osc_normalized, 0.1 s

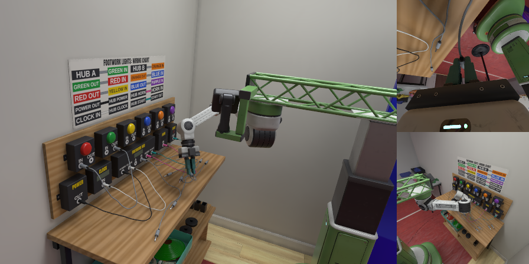R 621 26 144, -32 32 -89, -70 -72 0, 13. Base. Camera 211 1095 753, 32 -89 -33, -92 -37 9

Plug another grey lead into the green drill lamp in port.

[0.003, -0.145, 0.112, 0.002, 0.017, 0.282, 0.99, 0.000, 0.000, 0.000]
